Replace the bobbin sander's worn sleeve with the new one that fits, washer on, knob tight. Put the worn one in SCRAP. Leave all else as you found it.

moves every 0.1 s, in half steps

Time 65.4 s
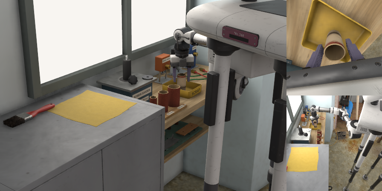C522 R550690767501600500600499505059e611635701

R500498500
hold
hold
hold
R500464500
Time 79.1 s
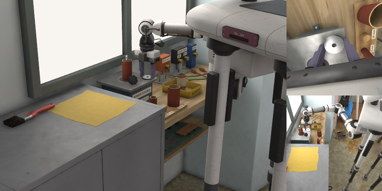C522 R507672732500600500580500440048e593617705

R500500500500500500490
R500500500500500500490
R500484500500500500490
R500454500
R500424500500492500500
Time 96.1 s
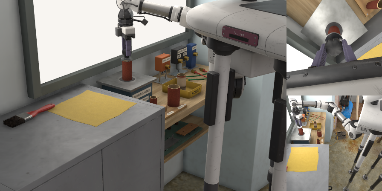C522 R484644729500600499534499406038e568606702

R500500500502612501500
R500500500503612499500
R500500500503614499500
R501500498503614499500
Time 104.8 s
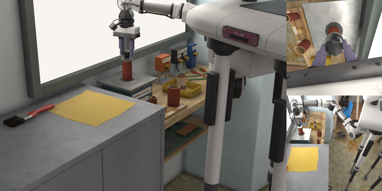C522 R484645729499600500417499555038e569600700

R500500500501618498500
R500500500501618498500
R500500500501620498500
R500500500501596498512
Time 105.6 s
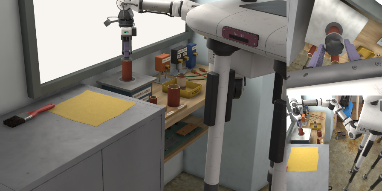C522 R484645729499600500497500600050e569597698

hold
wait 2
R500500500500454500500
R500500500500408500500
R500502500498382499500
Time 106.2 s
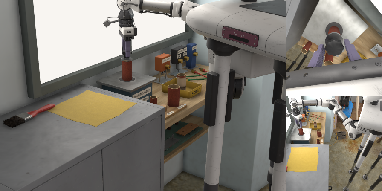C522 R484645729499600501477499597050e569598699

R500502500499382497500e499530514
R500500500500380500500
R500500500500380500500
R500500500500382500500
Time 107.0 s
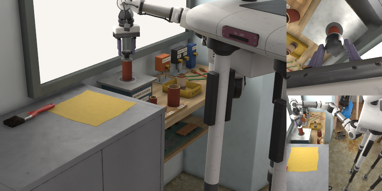C522 R484645729499600500409499460050e568607703

R500500500500382500500
R501500498498382499500
R500502500498380499500
R500500500498380499500
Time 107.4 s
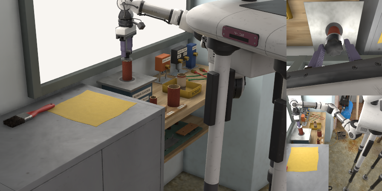C522 R484645729500600499468499405050e567611704

R500500500500382500500e498498499
R500500500500382500500
R500500500500382500500
R500500500498380499500
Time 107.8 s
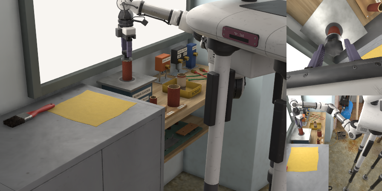C522 R484645729500600500548500412050e567611704

R500500500498380499500e501494498
R500500500498382499500e501486496
R500498500500382500500
R500500500500382500500
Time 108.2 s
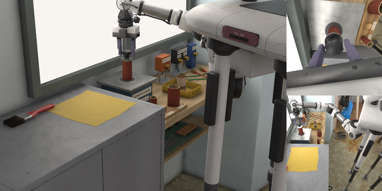C522 R484645729500600500597500476050e567610704

R500502500498380499500
R500500500498380499500e501490496
R500500500498380499500
R502498501500382500500
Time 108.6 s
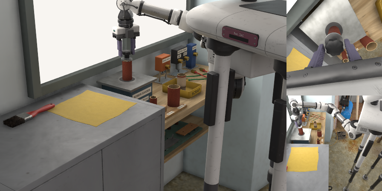C522 R484645729500600500583500556050e567610704

R500500500500390500500
R500500500500428500500
R500500500500468500500
hold
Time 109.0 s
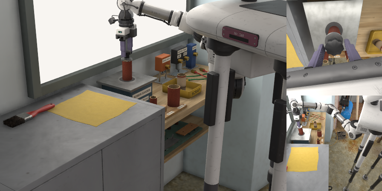C522 R484645729500600501544500590050e567612705

hold
R500500500500502500460
R500500500500502500460
R500500500500500500460
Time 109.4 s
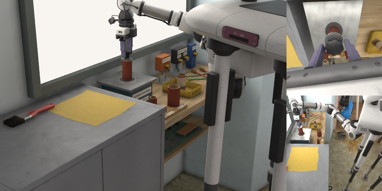C522 R484645729500600501544500590050e567612705

hold
hold
R500500500500500500460
R500500500501508498500
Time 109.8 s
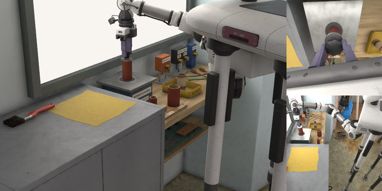C522 R484645729500600501544500590039e567612705

R500500500501546498500
R500500500500590500500
R500500500500614500500
R500500500502618501500
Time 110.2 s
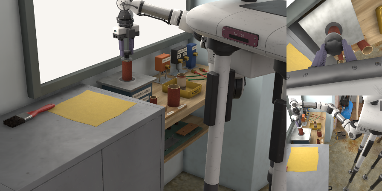C522 R484645729500600500587500549039e567611704

R500500500502618501500
R500500500502620501500
R500500500502620501500
R500500500503620499500
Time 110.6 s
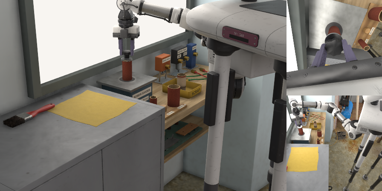C522 R484645729500600499595500469039e568608703

R500500500503618499500
R500500500503618499500e502474490
R500500500502618501500
R500500500502620501500
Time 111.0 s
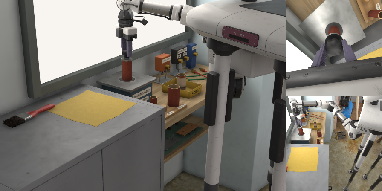C522 R484645729500600499542499409039e568603701

R500500500503620499500
R500500500503620499500e502488494
R500500500503618499500e503498499
R500500500502618501500
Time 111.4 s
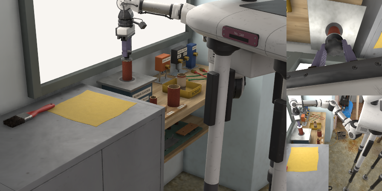C522 R484645729500600499461499408039e568601701

R500500500503620499500e504502500
R500500500503620499500
R500500500503618499500e503498499
R500500500503618499500e502504501
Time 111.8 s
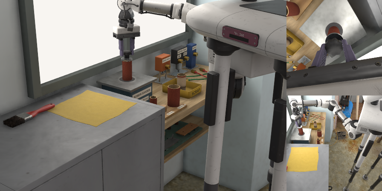C522 R484645729499600499406498466039e569601700

R500500500503620497500
R500500500503620497500e498500499
R500500500503620497500e497500501
R500500500501618498500
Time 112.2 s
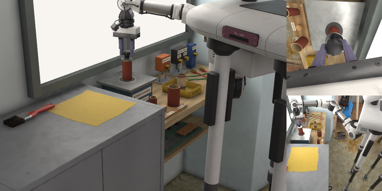C522 R484645729499600500407499537039e569601701

R500500500501618498500e494496498
R500500500501620498500e496500499
R500500500501620498500
R500500500501612498511
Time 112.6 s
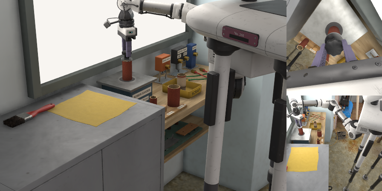C522 R484645729499600501474499597039e569600700

R500500500501574498500
hold
hold
R500500500500500500500
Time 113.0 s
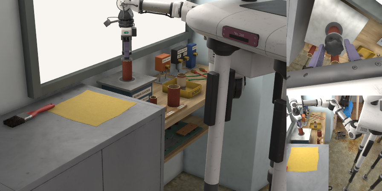C522 R484645729500600501496499600050e569598699

hold
hold
hold
R500500500500454500500
R500500500500408500500
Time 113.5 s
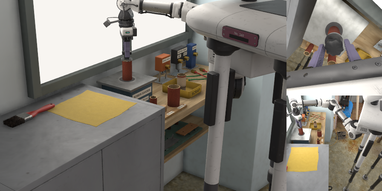C522 R484645729499600501477499597050e569599699

R500500500498382499500
R500502500498382499500
R500500500500382500500
R500500500500382500500
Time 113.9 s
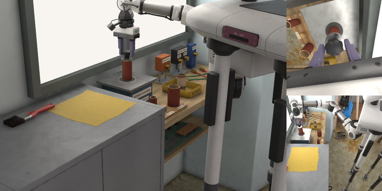C522 R484645729499600500413499549050e569603701

R500500500500380500500e496526511
R498500499498380499500
R500502500498380499500
R500500500500382500500
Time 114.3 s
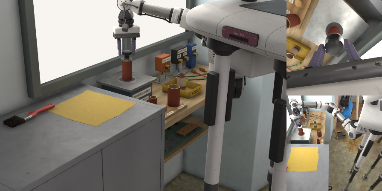C522 R484645729499600499405499469050e568608703

R500500500500382500500
R501500498500382500500
R500500500498380499500
R500500500498380499500
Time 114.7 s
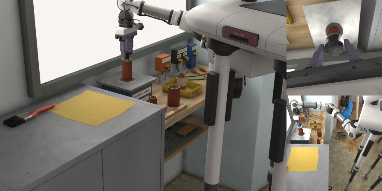C522 R484645729500600499449499414050e568611704

R500500500498382499500e498498499
R500502500500382500500
R500500500500382500500
R500502500498380499500
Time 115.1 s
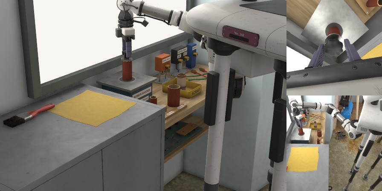C522 R484645729500600500538500408050e567611704

R500500500498380499500e499494497
R500498500498380499500e502486494
R502498501500382500500
R500500500498382499500
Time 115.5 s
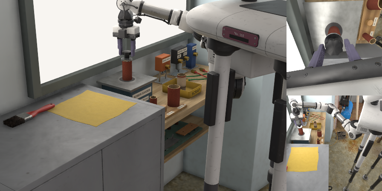C522 R484645729501600500594500466050e567611704

R500502500498382499500e499506502
R498500499498380499500e501488496
R500500500500380500500
R500500500500382500500
